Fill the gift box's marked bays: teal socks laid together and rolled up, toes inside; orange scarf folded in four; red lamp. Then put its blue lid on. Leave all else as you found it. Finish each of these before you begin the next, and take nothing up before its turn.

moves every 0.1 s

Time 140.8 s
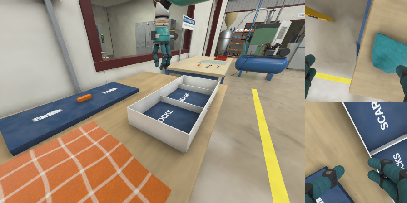C529 R511529386500600500550500413037t500473645i512527647m488526647e568467338 L347536107500600500540500592126t500574645i512427647m488427646e417456119 E454529

B512470496
B511472496
B509474496
B508476497
B508479498
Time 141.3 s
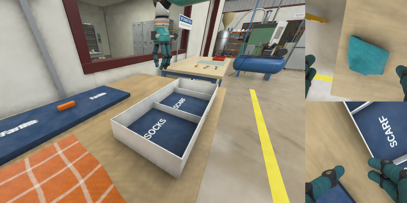C529 R511529386500600500550500413037t500473645i512527647m488526647e568467338 L347536107500600500540500592126t500574645i512427647m488427646e417456119 E454529

B507483498
B505486498
B504489498
L500500499 B503492499
B502495499
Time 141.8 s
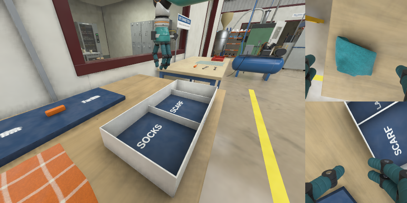C529 R511529386500600500550500413037t500473645i512527647m488526647e568467338 L347536107500600500540500592126t500574645i512427647m488427646e417456119 E454529

hold
hold
hold
hold
hold
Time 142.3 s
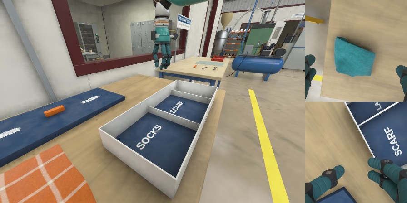C529 R511528386500600500550500413037t500473645i512527647m488526647e568467338 L347536107500600500540500592126t500574645i512427647m488427646e417457119 E454529

hold
E507512
E522536
E537561
E544571
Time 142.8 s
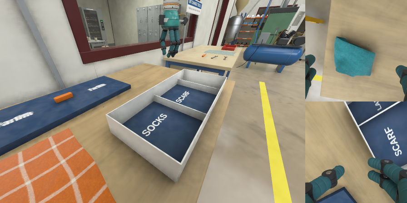C536 R523526386500600500543500410037t500473645i512527647m488526647e576464333 L338533119500600500547500588126t500574645i512427647m488427646e409454126 E458536

E536558
hold
hold
hold
hold
